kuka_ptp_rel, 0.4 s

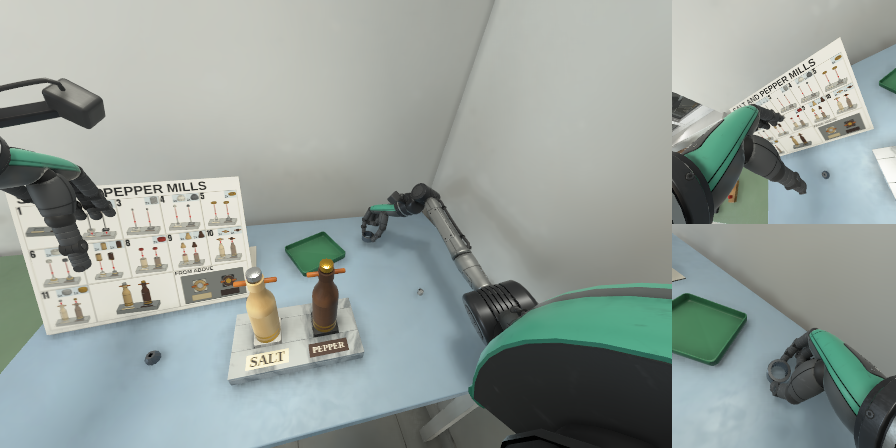R joints 34 39 6 67 62 -74 -17, 574 -437 37, -2 36 -93, 100 6 0, 22, tips 15 21 125, 15 70 125, 6 46 63, -10 43 56, -22 42 51. L joints 84 44 -53 117 59 -103 59, 489 127 297, 1 0 -100, -100 0 -1, 96, tips 15 12 123, 21 -106 124, 4 -106 125, -13 -107 122, -28 -104 102. Torso joints 259. Base. Head -29 31. Camera 127 -43 507, 69 -41 -60, -47 -88 5

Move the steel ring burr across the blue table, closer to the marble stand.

R: PTP_REL {A1 -0.57, A2 1.52, A3 -1.79, A4 3.15, A5 10.09, A6 -14.87, A7 -16.74}
R: GRIP(6.8)
